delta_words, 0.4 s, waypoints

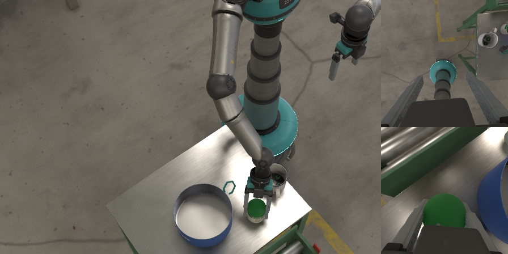R 104 1757 642, -9 87 -49, -99 -1 16, 59. L 366 1365 946, 0 100 0, -81 0 -58, 80. Camera 1803, -6 87 49, 100 7 0

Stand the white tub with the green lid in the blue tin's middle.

R left 5 up 64 near 1 tipaway 0 close 4 L right 0
